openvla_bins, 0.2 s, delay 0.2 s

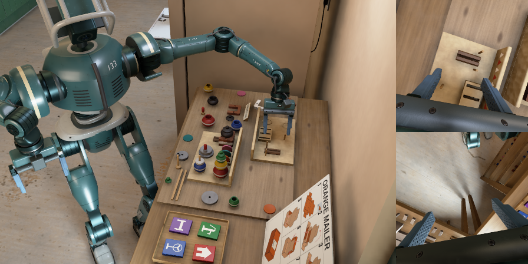R -434 133 1132, 2 76 65, 85 -36 39, 110. L 300 -4 1527, -2 94 35, -99 -6 11, 76. Base. Camera 1088, -2 -76 -65

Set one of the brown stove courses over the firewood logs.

128 128 128 128 128 128 255 142 105 163 141 114 116 176 128 128 128
